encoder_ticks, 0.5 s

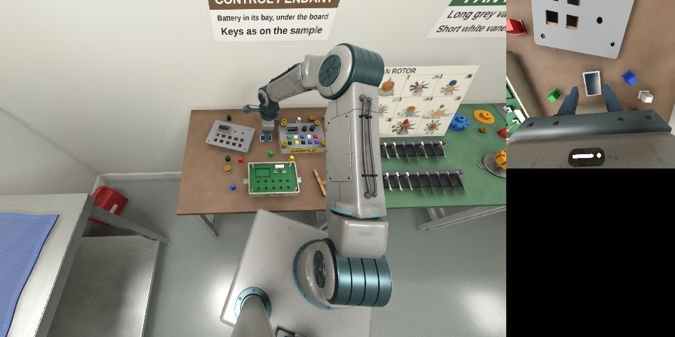R joints -17 58 24 88 -31 41 -55, 545 307 48, 0 0 -100, 95 33 0, 44. Torso joints 572. Base. Camera -16 172 785, 45 16 -88, 33 -94 0
1857,2707,2316,3048,1695,2512,1425,44,572,0,0,2048

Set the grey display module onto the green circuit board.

1856,2711,2314,3047,1694,2508,1427,44,572,0,0,2048
